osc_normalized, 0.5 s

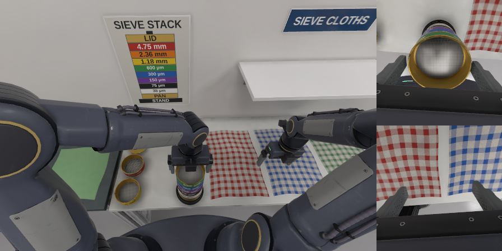R 329 -391 132, 0 0 -100, -8 -100 0, 110. L 304 -46 206, 0 0 -100, -9 -100 0, 110. Base. Head -6 50. Camera 49 -11 751, 64 -7 -77, -11 -99 0

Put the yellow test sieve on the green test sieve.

[0.000, 0.000, 0.000, 0.000, 0.000, 0.000, -1.00, 0.025, 0.523, 0.199, -0.003, 0.003, 0.000, -1.00, 0.000, 0.000, 0.000, 0.000, 0.000]
